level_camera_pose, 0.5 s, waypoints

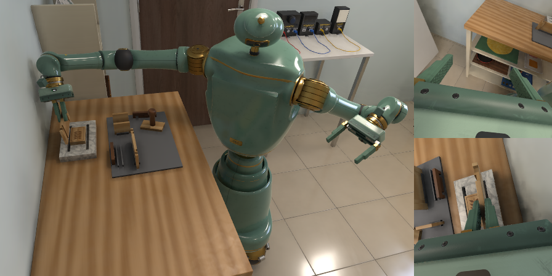R -501 747 1029, 24 82 -53, -96 12 -25, 9. L 485 666 826, -76 48 -44, -49 2 87, 110. Base. Camera 1728, 4 62 79, 100 -6 0
R375687507524582447404512475009 L621666456424548456451502587110 B500500500

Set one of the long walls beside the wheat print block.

R375688507524582448404512475000
